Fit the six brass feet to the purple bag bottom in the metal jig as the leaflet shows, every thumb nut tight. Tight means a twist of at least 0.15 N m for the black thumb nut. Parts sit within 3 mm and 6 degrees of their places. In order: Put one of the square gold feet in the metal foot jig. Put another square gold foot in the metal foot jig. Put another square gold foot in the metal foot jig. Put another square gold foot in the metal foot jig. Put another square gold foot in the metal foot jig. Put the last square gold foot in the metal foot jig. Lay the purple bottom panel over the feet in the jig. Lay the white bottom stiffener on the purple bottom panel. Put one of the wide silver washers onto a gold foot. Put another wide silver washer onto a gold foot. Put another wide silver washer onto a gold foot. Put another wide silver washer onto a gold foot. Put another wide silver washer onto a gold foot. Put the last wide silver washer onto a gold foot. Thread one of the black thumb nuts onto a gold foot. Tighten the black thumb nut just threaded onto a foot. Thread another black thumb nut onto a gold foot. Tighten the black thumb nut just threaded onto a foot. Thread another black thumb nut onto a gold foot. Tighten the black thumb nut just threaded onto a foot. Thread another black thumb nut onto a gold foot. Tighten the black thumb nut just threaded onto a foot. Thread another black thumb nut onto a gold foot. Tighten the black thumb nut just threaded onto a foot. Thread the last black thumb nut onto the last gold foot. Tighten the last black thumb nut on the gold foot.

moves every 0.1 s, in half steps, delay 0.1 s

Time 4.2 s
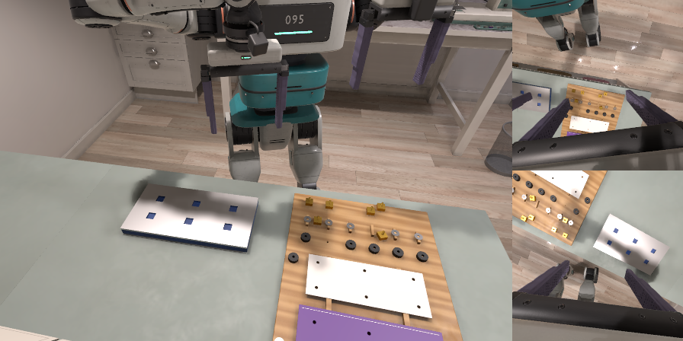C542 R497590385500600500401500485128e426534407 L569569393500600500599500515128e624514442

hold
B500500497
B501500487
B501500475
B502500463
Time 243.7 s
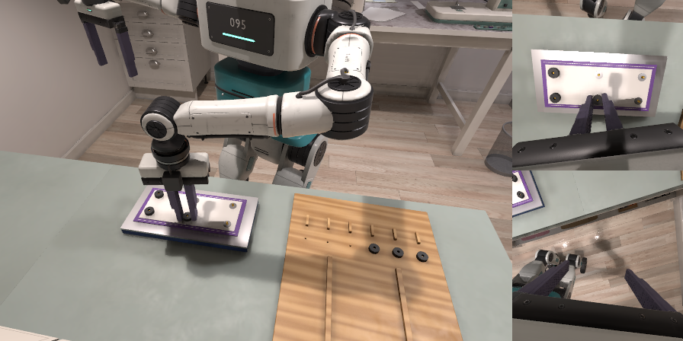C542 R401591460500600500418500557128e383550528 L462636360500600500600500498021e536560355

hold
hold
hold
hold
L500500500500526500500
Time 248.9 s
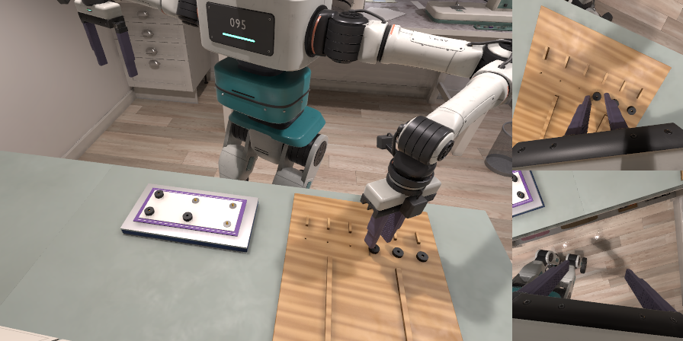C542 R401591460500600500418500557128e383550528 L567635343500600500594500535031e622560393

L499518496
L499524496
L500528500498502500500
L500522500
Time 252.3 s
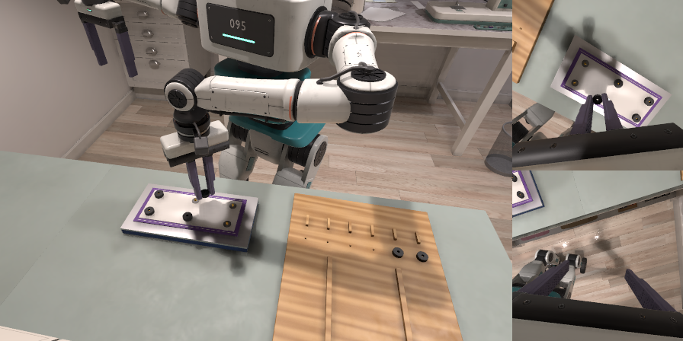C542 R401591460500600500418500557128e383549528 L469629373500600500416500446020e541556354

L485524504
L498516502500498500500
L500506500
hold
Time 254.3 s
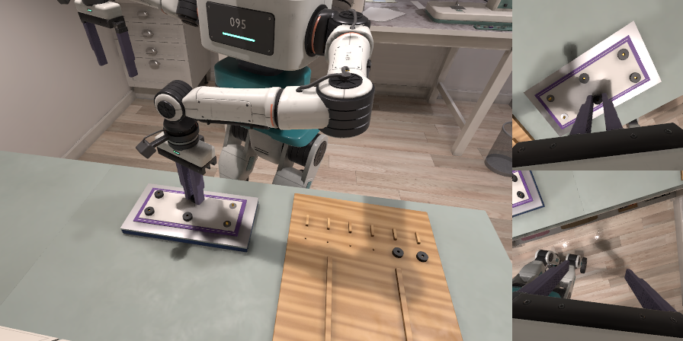C542 R401591460500600500418500557128e383549528 L464635374500600500422500563021e536559355

L500502500500608500500
L500502500500610500500
L500502500500610500500
L500502500500608500500
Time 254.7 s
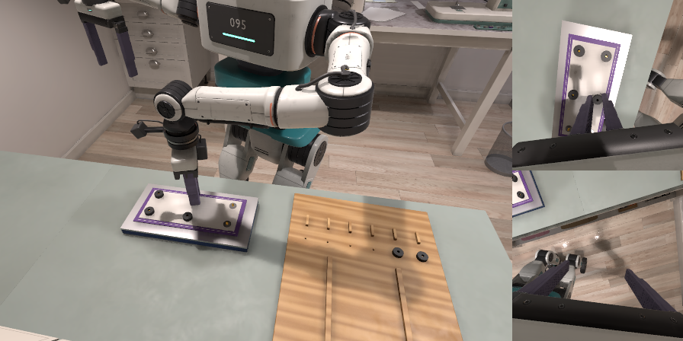C542 R401591460500600500418500557128e383549528 L464636374500600500505500600021e536559355

L500502500500608500500
L500502500500608500500
L500502500500608500500
L500502500500608500500e498496500
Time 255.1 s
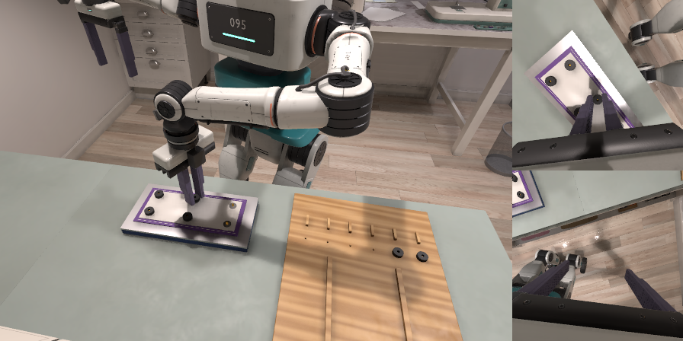C542 R401591460500600500418500557128e383549528 L464636374500600500577500563021e536559355

L500502498500610500500
L500502500500610500500
L500502500500608500500
L500502500500608500500
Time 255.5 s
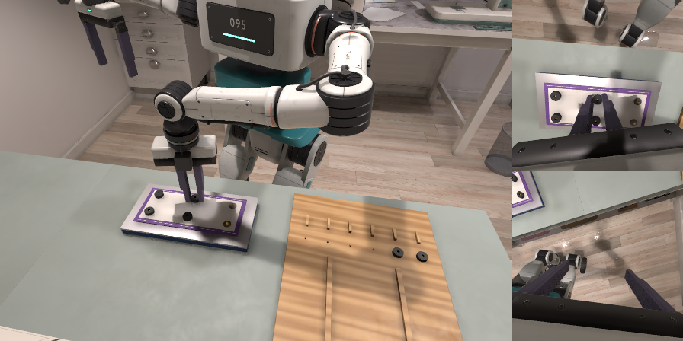C542 R401591460500600500418500557128e383549528 L464636374500600500599500485021e536559355

L500502500500608500500
L500502500500608500500
L500502500500608500500e498496498
L500502500500610500500
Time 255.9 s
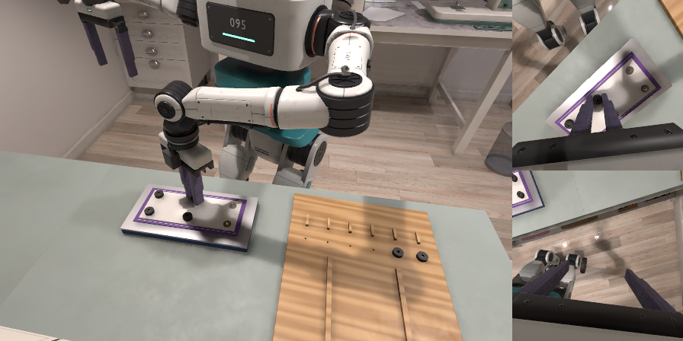C542 R401591460500600500418500557128e383549528 L464636374500600500564500423021e536559355

L500502500500602500510
L500502500500562500509
hold
L500500500500502500500
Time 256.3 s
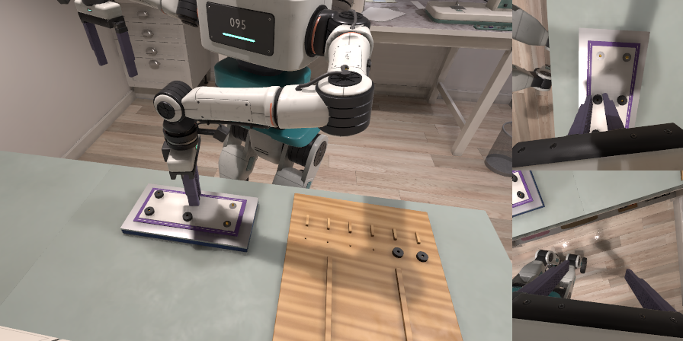C542 R401591460500600500418500557128e383549528 L464636374500600500500500400031e536559355

L500498500500492500500
L500498498500454500500
L500500498500414500500
L500500500500396500500
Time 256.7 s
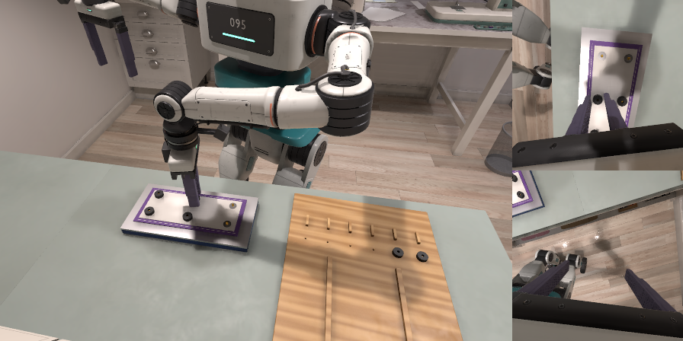C542 R401591460500600500418500557128e383549528 L464636374500600500514500401030e536559355

L500500500500392500500e498496498
L500500500500392500500
L500500500500392500500
L500500500500392500500
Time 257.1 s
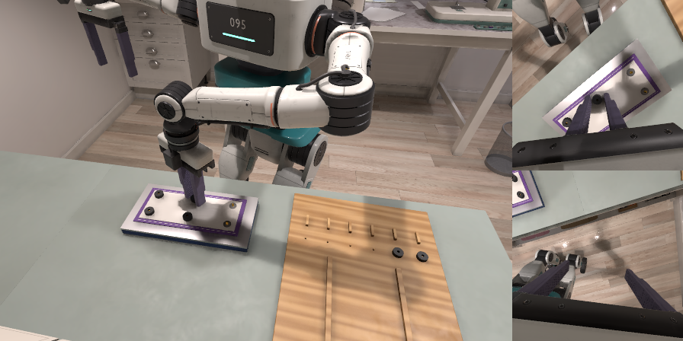C542 R401591460500600500418500557128e383549528 L464636374500600500587500451030e536559355

L500500500500392500500
L500500500500392500500
L500500500500392500500e498496500
L498500502500392500500
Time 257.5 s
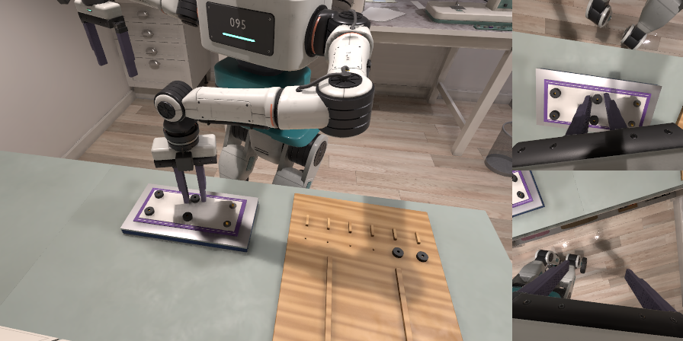C542 R401591460500600500418500557128e383549528 L464636374500600500595500532030e536559355

L500500500500392500500
L500500500500392500500
L500500500500392500500
L500500500500394500500
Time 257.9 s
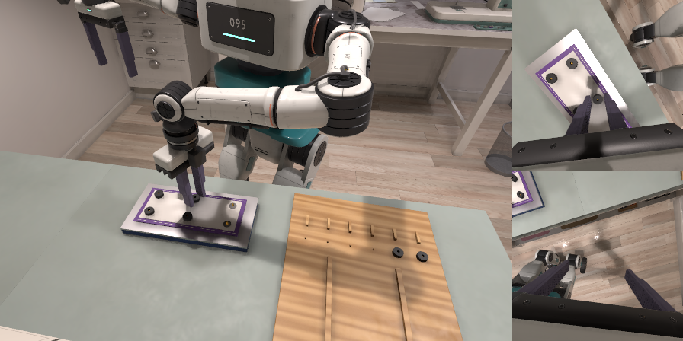C542 R401591460500600500418500557128e383549528 L464636374500600500549500587030e536559355

L500500500500394500500e502494498
L500500500500392500500
L500500500500392500500
L500500500500392500500
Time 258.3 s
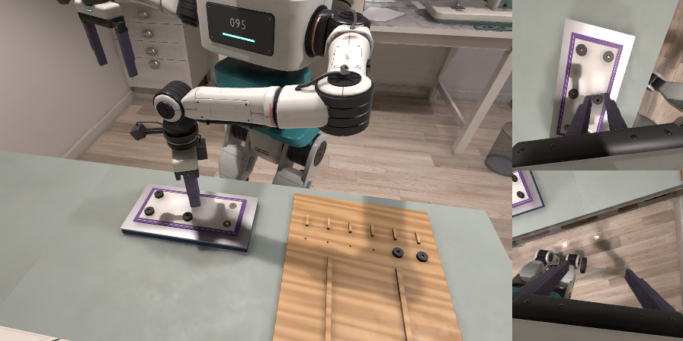C542 R401591460500600500418500557128e383549528 L464636374500600500469500595030e536559355

L500500500500392500500
L500500500500392500500
L500500500500392500500
L500500500500392500500
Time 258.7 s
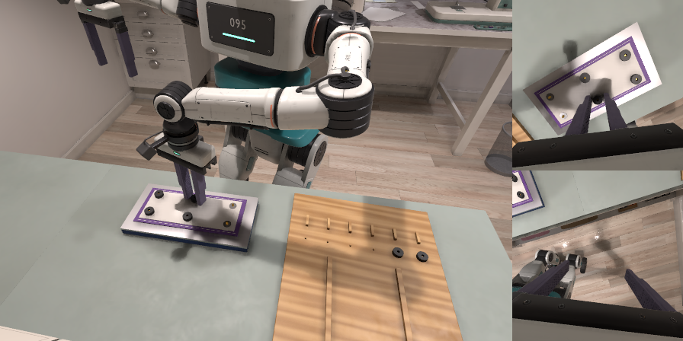C542 R401591460500600500418500557128e383549528 L464636374500600500405500532030e536560355

L500500500500394500500e498492500
L500500500500394500500
L500500500500400498470
L500500500500438498500
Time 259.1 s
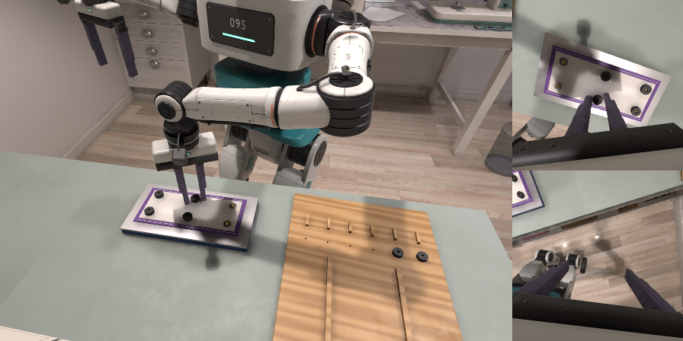C542 R401591460500600500418500557128e383549528 L464636374499600500408499461030e537559355

L500500500500478500500
hold
hold
hold
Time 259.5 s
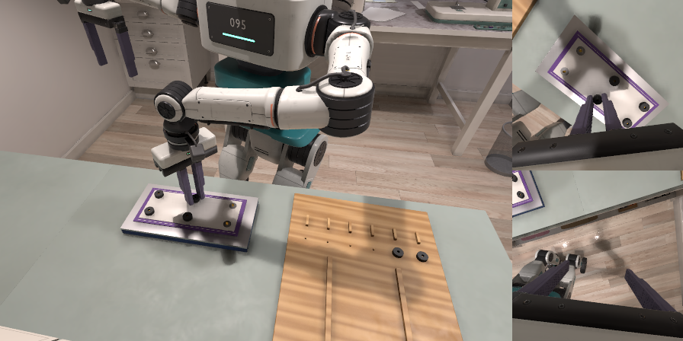C542 R401591460500600500418500557128e383549528 L464636374500600500422500437020e536559355

hold
L500500500500546500500
L500500500500594500500
L500500500500608500500
L500500500500608500500
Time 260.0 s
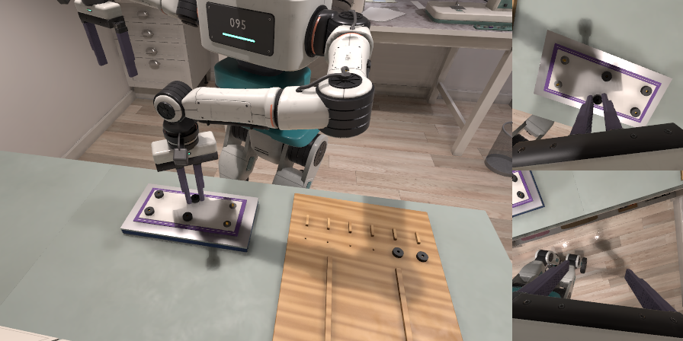C542 R401591460500600500418500557128e383549528 L464636374500600500403500478020e536559355

L500500500500608500500
L500500500500608500500
L500500500500608502500
L500500500500608502500e498492500
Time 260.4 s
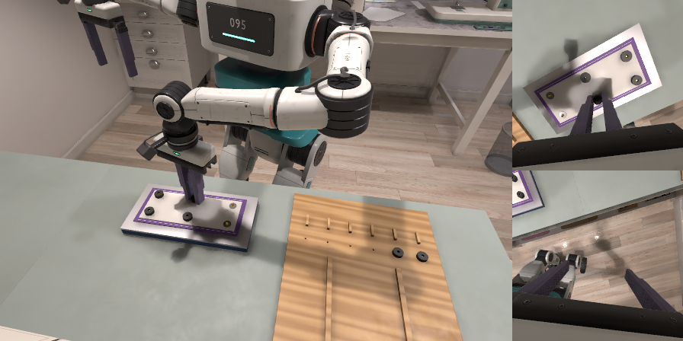C542 R401591460500600500418500557128e383549528 L464636374500600500418500557020e536560355

L500500500500610500500
L500500500500610500500
L500500500500608500500
L500500500500608500500
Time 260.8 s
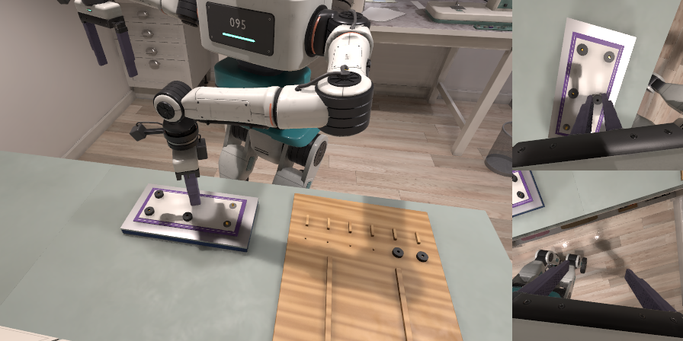C542 R401591460500600500418500557128e383549528 L464636374500600500488500599020e536559355

L500500500500608500500
L500500500500608500500
L500500500500610500500
L500500500500610500500
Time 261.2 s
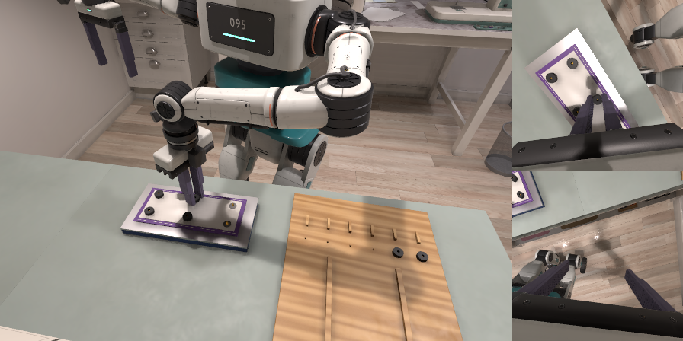C542 R401591460500600500418500557128e383549528 L464636374500600500573500568020e536559355

L500500498500608500500e502494498
L500500498500608500500
L500500500500608500500
L500500500500608500500
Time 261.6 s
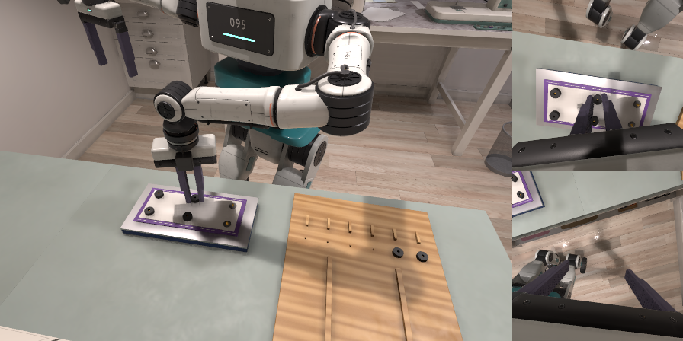C542 R401591460500600500418500557128e383549528 L464636374500600500600500502020e536559355

L500500500500610500500
L500500500500610500500
L500500500500608500500
L500500500500608500500
